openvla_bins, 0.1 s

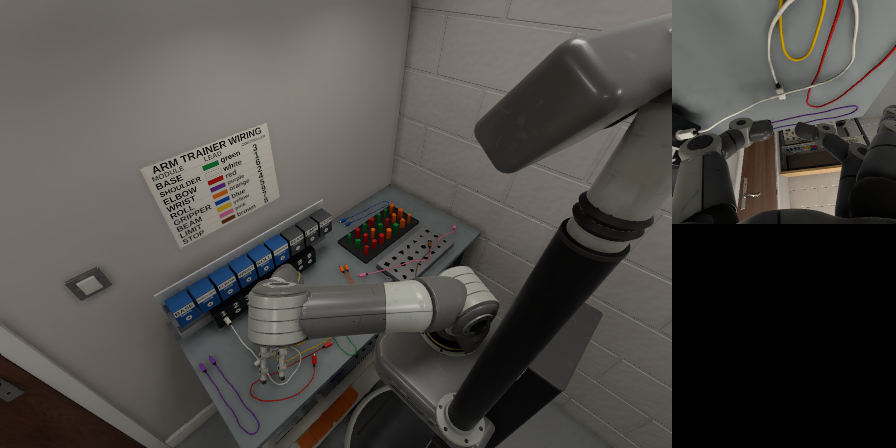R -252 410 1042, -38 86 35, 47 50 -73, 26, tips 0 -26 158, 30 125 157, 0 24 160, -30 125 157. Base. Camera 1084, -2 -74 -67

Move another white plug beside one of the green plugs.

128 131 130 129 126 127 44 128 128 128 128 128 128 128 128 128 128 128 128 128 128 128
